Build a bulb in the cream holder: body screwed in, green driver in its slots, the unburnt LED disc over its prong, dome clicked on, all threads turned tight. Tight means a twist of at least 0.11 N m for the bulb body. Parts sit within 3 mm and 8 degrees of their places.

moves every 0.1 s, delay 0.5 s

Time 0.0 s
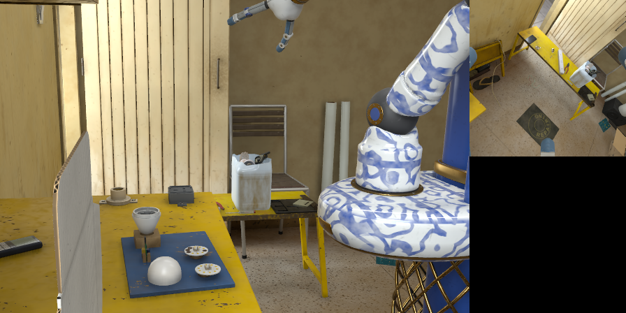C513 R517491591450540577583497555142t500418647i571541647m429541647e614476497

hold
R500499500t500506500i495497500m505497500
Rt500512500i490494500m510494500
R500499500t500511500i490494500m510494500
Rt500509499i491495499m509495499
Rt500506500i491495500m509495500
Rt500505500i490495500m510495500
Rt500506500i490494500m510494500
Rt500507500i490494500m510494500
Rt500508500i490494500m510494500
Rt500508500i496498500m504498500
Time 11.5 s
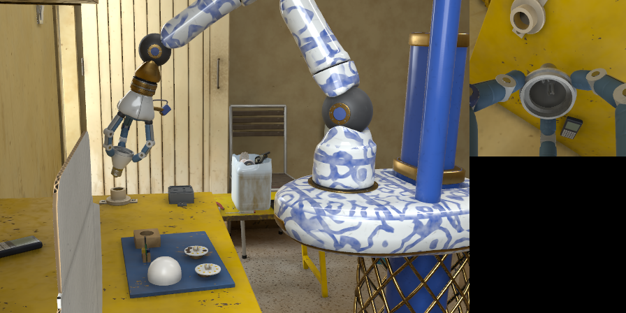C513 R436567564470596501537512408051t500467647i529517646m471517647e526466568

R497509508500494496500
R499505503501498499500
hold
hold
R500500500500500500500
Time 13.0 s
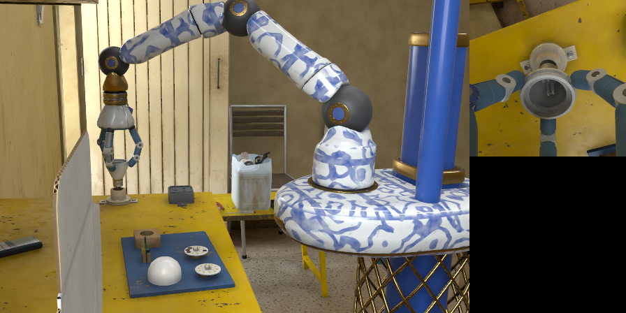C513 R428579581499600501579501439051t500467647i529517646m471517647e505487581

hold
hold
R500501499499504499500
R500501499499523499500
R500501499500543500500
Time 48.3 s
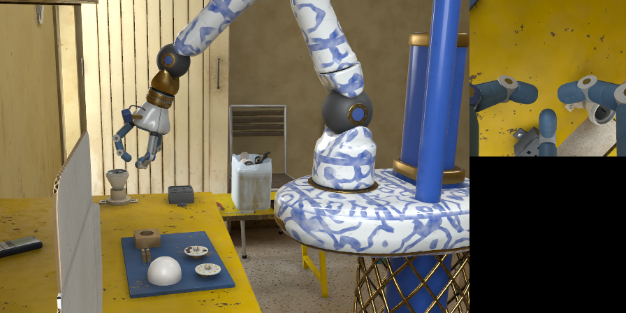C513 R447571547463593498447481583022t500481632i517510633m483510633e533461545

R513499476510467501500
R513500477510467501500
R513500477510467501500
R513500476510467502500
R513500476510467503500
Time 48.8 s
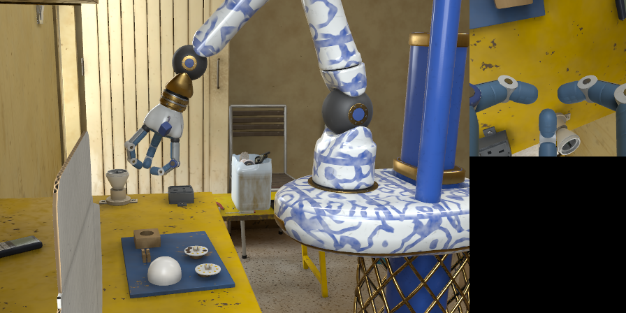C513 R455571533462592494412466533022t500481632i517510633m483510633e539459545

R513500475510467502500
R514501474510467502500
R516503472510468501500
R518507468511468499500
R519510464512468497500
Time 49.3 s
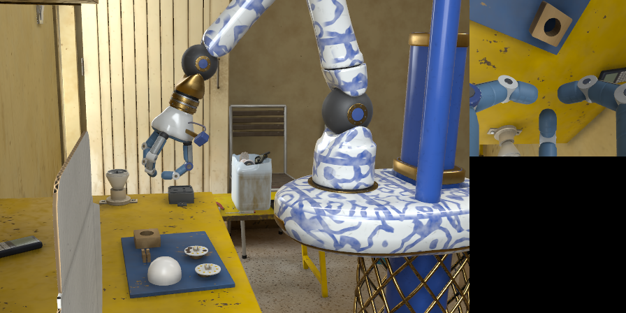C513 R463570521464593489412462470022t500481632i517510633m483510633e543458545

R521514460511468495500
R523517457511469493500
R523519455510471492500
R523521455509473490500
R522521458508475490500
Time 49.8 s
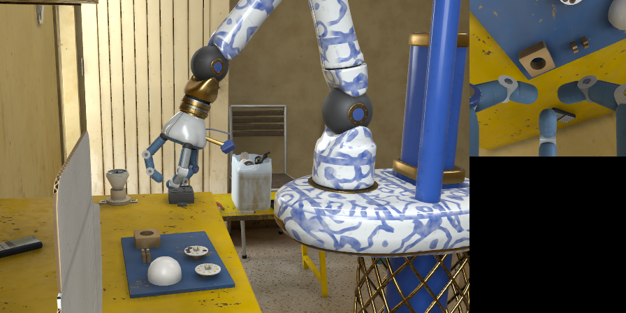C513 R471572507469594486448471420022t500481632i517510633m483510633e543458543

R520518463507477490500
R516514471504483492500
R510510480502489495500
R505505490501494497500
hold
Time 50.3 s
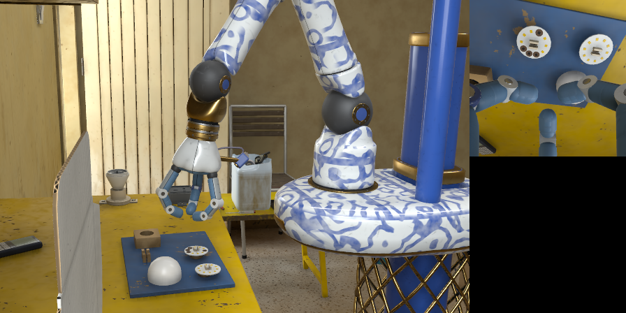C513 R484581484487599493498493400022t500481632i517510633m483510633e531464532

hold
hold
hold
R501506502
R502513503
